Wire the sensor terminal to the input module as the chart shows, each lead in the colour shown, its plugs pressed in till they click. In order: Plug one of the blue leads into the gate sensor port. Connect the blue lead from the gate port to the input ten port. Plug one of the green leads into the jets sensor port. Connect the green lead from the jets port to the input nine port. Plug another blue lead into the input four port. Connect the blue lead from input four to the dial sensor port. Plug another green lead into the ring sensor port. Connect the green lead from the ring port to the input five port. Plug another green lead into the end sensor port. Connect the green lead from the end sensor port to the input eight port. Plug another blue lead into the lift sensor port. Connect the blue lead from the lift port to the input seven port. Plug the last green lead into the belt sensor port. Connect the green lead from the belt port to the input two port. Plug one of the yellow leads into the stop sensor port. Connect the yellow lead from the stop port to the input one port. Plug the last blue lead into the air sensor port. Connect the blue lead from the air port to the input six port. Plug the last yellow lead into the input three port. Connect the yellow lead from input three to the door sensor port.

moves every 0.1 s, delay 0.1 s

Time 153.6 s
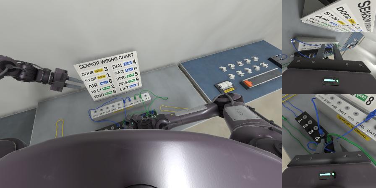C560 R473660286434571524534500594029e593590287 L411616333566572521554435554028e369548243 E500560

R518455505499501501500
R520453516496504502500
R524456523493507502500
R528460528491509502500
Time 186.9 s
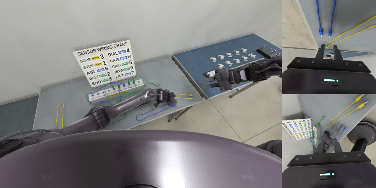C560 R588616332435573522553564445029e629548241 L564661332565571527462500592029e447610280 E500560

hold
hold
hold
L499512499500500500495
L498524499
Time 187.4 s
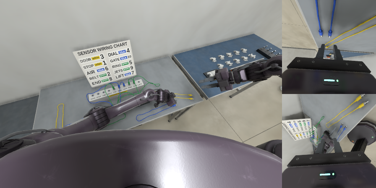C560 R588616332435573522553564445029e629548241 L564662332565571527462500592029e448610279 E500560

L498524499
L499518499
L499513499
L499508499
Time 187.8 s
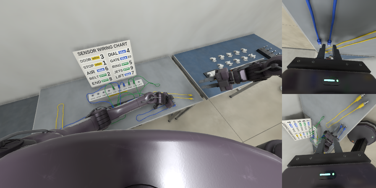C560 R588616332435573522553564445029e629548241 L564671332565571527462500593024e449611278 E500560

L498504499
L498502499
L499501499
hold
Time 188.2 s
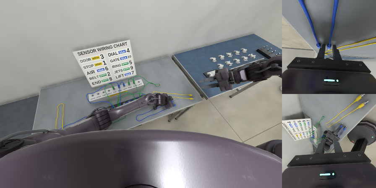C560 R588616332435573522553564445029e629548241 L564674332565571527462500592024e450611278 E500560

hold
L499500499500500500477
hold
hold
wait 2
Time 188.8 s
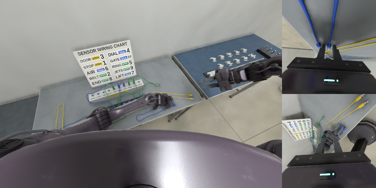C560 R588616332435573522553564445029e629548241 L564674332566570527462500593023e450611278 E500560

hold
hold
hold
L498485500
L497468501
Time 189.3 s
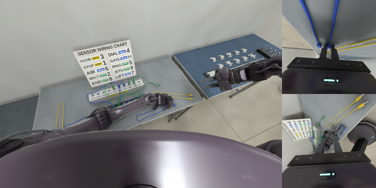C560 R588616332435573522553564445029e629548242 L564674332566570527462500593013e450611278 E500560

L495455502502501501500
L491449503504502502500
L486447506507505505500e489489516
L482448509511508507500
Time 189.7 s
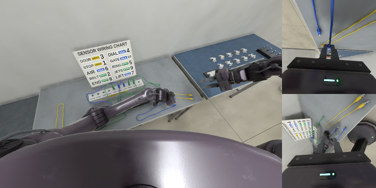C560 R588616332435573522553564445029e629548241 L561656333565571528463496593013e445610280 E500560

L478453512514510510500
L475459513517512512500
L474466513518513514500
L475472513517513514500
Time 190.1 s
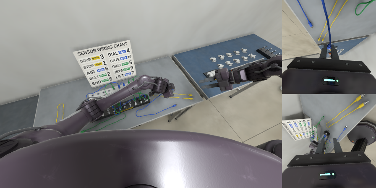C560 R588616332435573522553564445029e629548241 L552636338559573535479472594013e439603288 E500560

L475477513517513515500
L475481513516513515500
L475485513515513516500
L476487512515514516500
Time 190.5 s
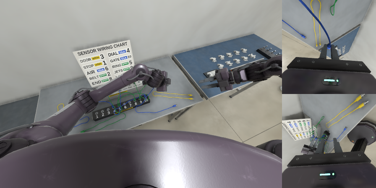C560 R588616332435573522553564445029e630548241 L542626344550575543506447585013e434595296 E500560

L476489512515514516500
L475491512514513517500
L475494512513513517500
L476496512513513518500
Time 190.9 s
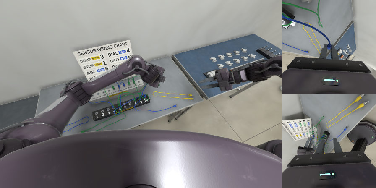C560 R589616332435573522553564445029e630548241 L530621351540576552542435564013e428585302 E500560

L476498511512513518500
L476499512511513518500
L476501512511513519500
L475503512510513519500
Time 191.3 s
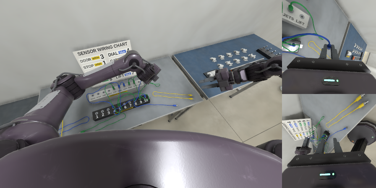C560 R589616332435573522553564445029e630548241 L520621357530576558570441540013e423577304 E500560

L476505512509513519500
L475507512509513520500
L475511512509513521500
L475514512508513520500
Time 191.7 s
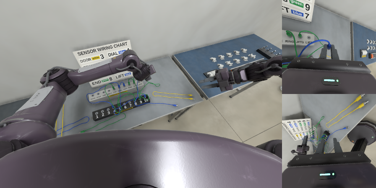C560 R589616332435573522553564445029e630548241 L511623362520574564589459519013e420573305 E500560

L475521512507512520500
L474528512506512520500e498488502
L478534510505510517500
L483536508503507512500
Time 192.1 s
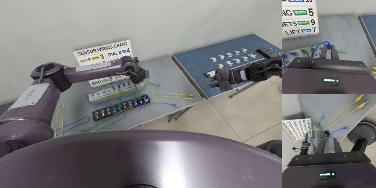C560 R589616332435573522553564445029e630548241 L499635369509572569600492496013e417567306 E500560

L490533503502504506500
L496525500
L498514498
hold
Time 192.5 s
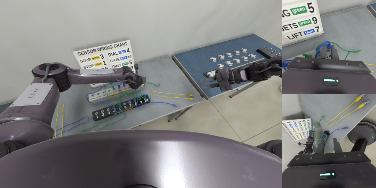C560 R589616332435573522553564445029e630548241 L495647370506570571600500491013e418568306 E500560

hold
L499499499
hold
hold
hold
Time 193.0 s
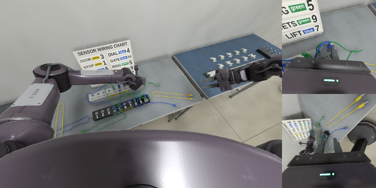C560 R589616332435573522553564445029e630548241 L495648370506571571600500491013e418568306 E500560

hold
L499504499
L499508499
L499508499
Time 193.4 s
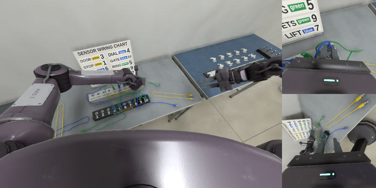C560 R589616332435573522553564445029e630548241 L495650370506571570600500491013e418569306 E500560

L499506499
L499506499
L499506498
L499508497
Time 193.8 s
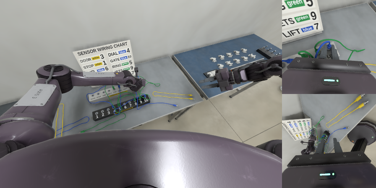C560 R589616332435573522553564445029e630548241 L495653371506570571600500491013e419570306 E500560

L499510496499500500500
L499511496
L499513495
L499512495
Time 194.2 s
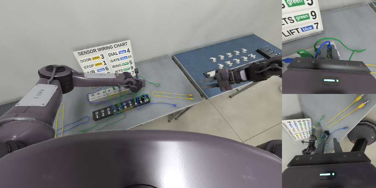C560 R589616332435573522553564445029e630548242 L495655371506569572600500492013e420570307 E500560

hold
L499505496
L499501498
L499500498
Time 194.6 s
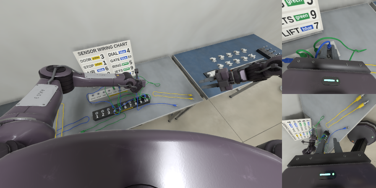C560 R589616332435573522553564445029e630548242 L495655371506570572600500492013e420570306 E500560

hold
hold
L499500497499500500516
hold
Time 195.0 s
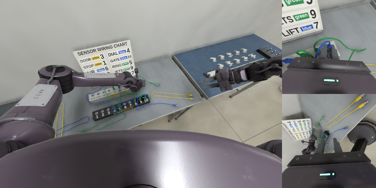C560 R589615332435573522553564445029e630548241 L495654371506570571600500491013e420570306 E500560

hold
hold
hold
hold
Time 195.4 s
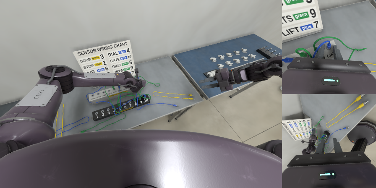C560 R589615332435573522553564445029e630548241 L495655370506571570600500491029e420570306 E500560

L498492495
L498479486
L496467481
L493459483
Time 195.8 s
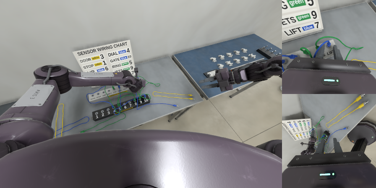C560 R589616332435573522553564445029e630548241 L494647365506571570600500491029e415569305 E500560

L488455486500499498500e483489496
L482455486498499495500
L475459485496498491500
L467463484495497488500
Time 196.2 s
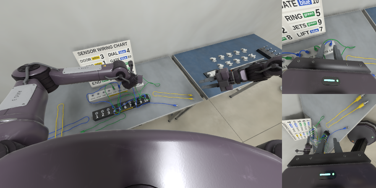C560 R589616332435573522553565445029e630548241 L489630360510572569600494492029e408565303 E500560

L461468483494497486500
L458474482492496485500
L456479482490495483500
L455482482489495482500
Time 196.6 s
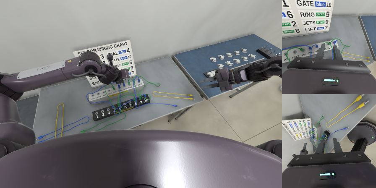C560 R589615332435573522553564445029e630548241 L470616352524576561595469501029e382558282 E500560

L454486483488495482500
L453490484487495482500
L451493484486495482500
L451495484486495483500
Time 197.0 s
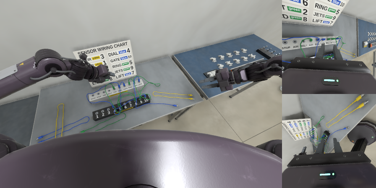C560 R589615332435573522553564445029e630548242 L449611345540578548583447517029e370552257 E500560

L451497484485495483500
L450499484484495484500
L451502485483495485500
L452505485482495486500
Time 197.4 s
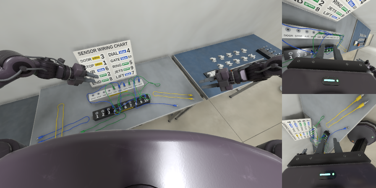C560 R589615332435573522553564445029e630548242 L430611339554576535568436535029e368548245 E500560

L455509486484496488500
L461513488487497491500
L474511491492498494500
L490505495
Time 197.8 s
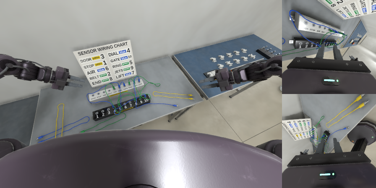C560 R589615332435573522553564445029e631548242 L411615334566572522554435554029e368548243 E500560

L499501498
L501499499
hold
B499497500
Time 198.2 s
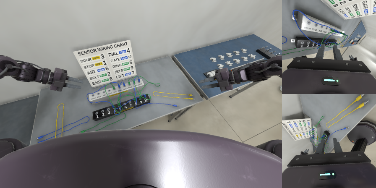C560 R589615332435573522553564445029e630548242 L410616334566572522554435554029e368548243 E500560

B497489500
B494478500
B491467500
L507496497500500501500 B489457500
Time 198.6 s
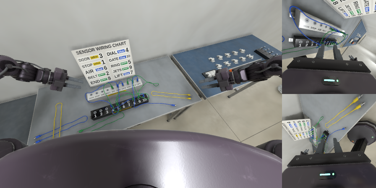C560 R590615332435573522554564445029e631548241 L411616333566572521553435554029e369548243 E500560

B487450500
B485446500
B485444500
B485444500
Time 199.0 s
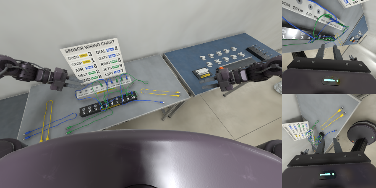C560 R589616332435573522553564445029e627548242 L410615334565573521554435554029e364548244 E500560

B486448500
B487453500
B489460500
B492469500
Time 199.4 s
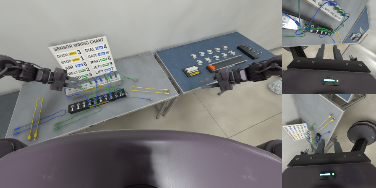C560 R589616333435572522553565445029e629548242 L410615334565573522554435554029e367548244 E500560

B495480500
hold
hold
hold
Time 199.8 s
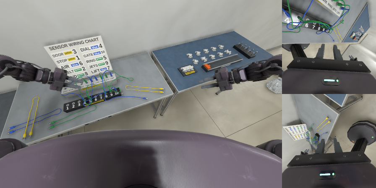C560 R588616333435572522553565445029e629548242 L409615334565573522554435554029e366548244 E500560

hold
L503498498
hold
hold
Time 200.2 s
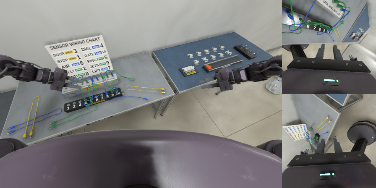C560 R589615332435573522554564445029e631548242 L411616334566572521554435554029e368548243 E500560

hold
hold
hold
L509498491
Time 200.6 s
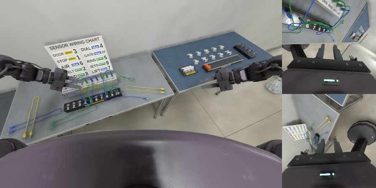C560 R589615332435573522553564445029e631548242 L410616334566572521554435554029e368548243 E500560

L522497485
L536505486497499499500
L547514491494497498500
L552519497490495498500
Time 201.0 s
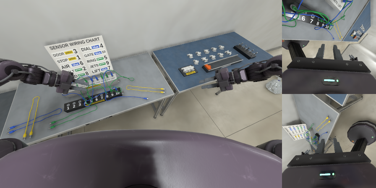C560 R589615332435573522553564445029e630548242 L425619329566573520552437558029e368548242 E500560

L553519501487494497500
L553519502486494497500
L552518503485493497500
L552518503485493498500
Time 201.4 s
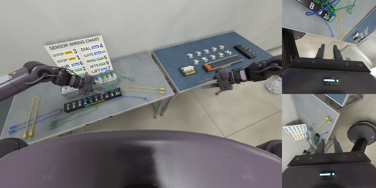C560 R589616332435573522553564445029e630548242 L446626330568573511544448573029e369553252 E500560

L552518504485494498500e518521545
L552519506485494498500
L551519508486493499500
L551520507486493500500
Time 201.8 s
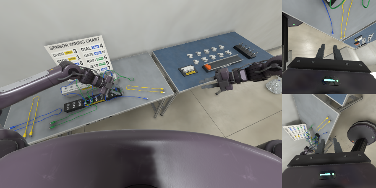C560 R589615332435573522553564445029e630548241 L469635333569572501535466587029e377563271 E500560

L550520507487494500500
L549522507487494500500
L548524507487494500500
L546527508489495501500
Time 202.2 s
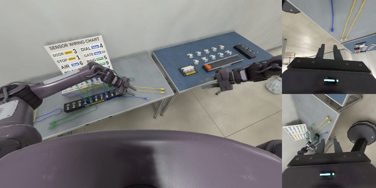C560 R589615332435573522553564445029e630548241 L495646336569571490525488596029e396576290 E500560

L541530508490496501500
L530531505493497500500
L518529503497498500500
L507517500e515504505
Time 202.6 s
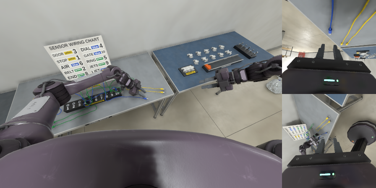C560 R589616332435573522553564445029e629548241 L509660339569571485521500598029e413583297 E500560

L501504499500499500500
hold
hold
hold
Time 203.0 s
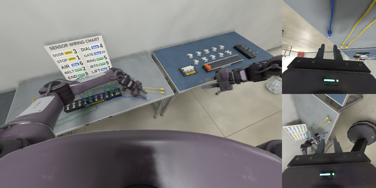C560 R589616332435573522553564445029e630548241 L510662339569571485520500598029e414583298 E500560

hold
hold
L498499500
hold
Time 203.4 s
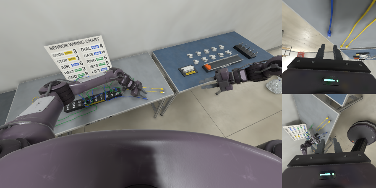C560 R589616332435573522553564445029e630548241 L510661339569571486520500598029e414583298 E500560

hold
hold
L500512497500498500495
L501523496500496500500
L500524496
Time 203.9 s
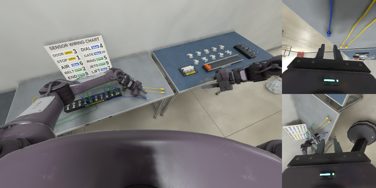C560 R589616332435573522553564445029e630548241 L510664340569571487519500598029e414584297 E500560

L500518498
L499514498
L499509499
L499505499
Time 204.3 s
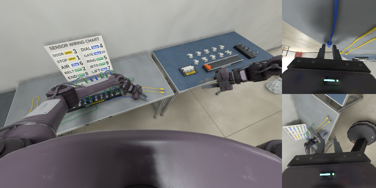C560 R589616332435573522553564445029e630548241 L510673339570571488517500599024e418588296 E500560

hold
hold
L499500499500500500476
hold
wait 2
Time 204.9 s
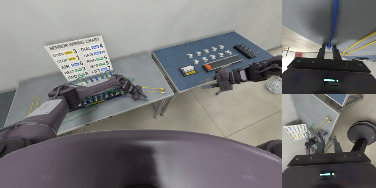C560 R589616332435573522553564445029e630548241 L510674339570570488517500599024e418589296 E500560

hold
hold
hold
hold
L498484497
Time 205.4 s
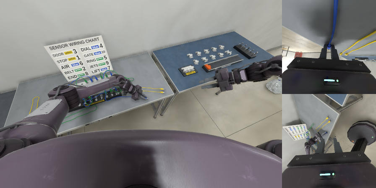C560 R589616332435573522553564445029e630548241 L510674339570571488517500599013e418589296 E500560

L495467498501500500500
L490454500503500501500
L485449499505501502500
L477448499510503504500
